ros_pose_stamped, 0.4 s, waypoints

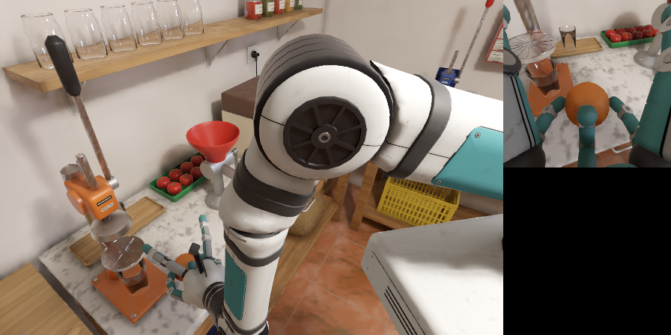R 359 521 1021, 82 45 -35, 3 -65 -76, 104, tips 0 -118 127, 112 -36 129, 25 33 150, 12 -17 93, -39 -14 150. Camera -75 423 1607, 80 -12 -59, -16 -99 -1
pose: {position: {x: 0.3589, y: 0.5207, z: 1.0215}, orientation: {x: -0.802, y: 0.179, z: -0.429, w: 0.375}}
gripper: {position: 0.1045}
thumb: {thumb_x: 0.0000, thumb_y: -0.1185, thumb_z: 0.1274}
index: {index_x: 0.1116, index_y: -0.0362, index_z: 0.1293}
middle: {middle_x: 0.0254, middle_y: 0.0330, middle_z: 0.1500}
ring: {ring_x: 0.0120, ring_y: -0.0167, ring_z: 0.0933}
little: {little_x: -0.0388, little_y: -0.0136, little_z: 0.1500}

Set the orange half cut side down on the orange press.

pose: {position: {x: 0.3078, y: 0.6020, z: 1.0866}, orientation: {x: -0.810, y: 0.129, z: -0.407, w: 0.403}}
gripper: {position: 0.0902}
thumb: {thumb_x: 0.0000, thumb_y: -0.1186, thumb_z: 0.1273}
index: {index_x: 0.1119, index_y: -0.0368, index_z: 0.1289}
middle: {middle_x: 0.0183, middle_y: 0.0254, middle_z: 0.1479}
ring: {ring_x: 0.0119, ring_y: -0.0166, ring_z: 0.0933}
little: {little_x: -0.0287, little_y: -0.0087, little_z: 0.1475}
